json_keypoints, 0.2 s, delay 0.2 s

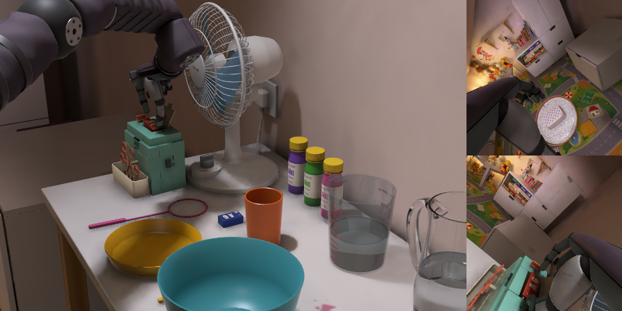R 612 -743 881, 25 -7 -97, 97 8 24, 31, tips 16 7 139, 15 68 141, 7 38 65, -9 36 58, -23 35 52. L 593 -54 1063, 0 0 -100, -100 0 0, 114, tips 15 24 137, 21 -109 141, 4 -109 141, -13 -110 136, -28 -111 118. Camera -800 -230 1421, 82 -41 -40, -46 -89 -2
{"right": {"points": [582.5, -734.7, 997.4, 587.4, -744.7, 875.2, 636.5, -740.7, 887.4], "thumb": [15.6, 7.1, 139.4], "index": [15.4, 67.9, 140.7], "middle": [6.6, 37.9, 65.4], "ring": [-9.0, 36.0, 57.6], "little": [-22.9, 35.2, 52.3]}, "left": {"points": [593.0, -53.7, 1183.3, 525.8, -53.5, 1063.4, 660.0, -53.6, 1063.2], "thumb": [15.0, 24.4, 137.4], "index": [21.1, -109.2, 140.6], "middle": [4.0, -109.3, 140.5], "ring": [-12.6, -110.0, 135.9], "little": [-28.1, -111.1, 118.1]}}

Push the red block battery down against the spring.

{"right": {"points": [606.0, -727.7, 1013.0, 617.9, -743.8, 890.8, 675.7, -736.5, 911.0], "thumb": [15.6, 2.1, 139.4], "index": [15.4, 80.9, 140.7], "middle": [6.6, 36.3, 77.3], "ring": [-9.0, 33.2, 68.8], "little": [-22.8, 32.5, 61.7]}, "left": {"points": [592.8, -53.3, 1183.4, 525.7, -53.3, 1063.4, 659.9, -53.4, 1063.4]}}
